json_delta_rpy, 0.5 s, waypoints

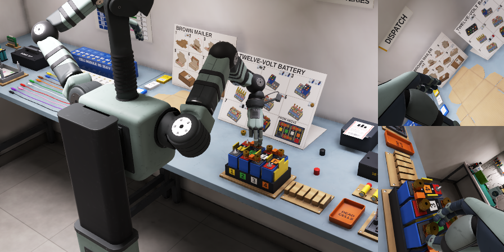R 462 -195 130, 0 0 -100, -86 -52 0, 24, tips 12 20 104, 20 56 105, 6 58 105, -9 36 47. L 434 362 400, 0 0 -100, -100 0 0, 81, tips 13 10 103, 18 -89 104, 3 -89 105, -11 -90 102. Base. Camera -854 -1016 1087, 66 57 -50, 63 -78 -6

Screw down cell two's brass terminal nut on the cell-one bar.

{"right": {"position": {"x": -0.9, "y": -0.9, "z": -0.3}, "rotation": {"roll": -0.4, "pitch": 0.5, "yaw": 63.5}, "grip": 0.31, "thumb": {"thumb_x": 1.0, "thumb_y": 0.0, "thumb_z": 0.0}, "index": {"index_x": 0.0, "index_y": 1.9, "index_z": 0.0}, "middle": {"middle_x": 0.0, "middle_y": 0.5, "middle_z": 0.0}, "ring": {"ring_x": 0.1, "ring_y": -2.0, "ring_z": 7.8}}, "left": {"position": {"x": 0.0, "y": -1.4, "z": 0.5}, "rotation": {"roll": 0.1, "pitch": 0.0, "yaw": 0.0}}, "base": {"forward": -0.1, "left": 0.0, "turn_left": 0.0}}
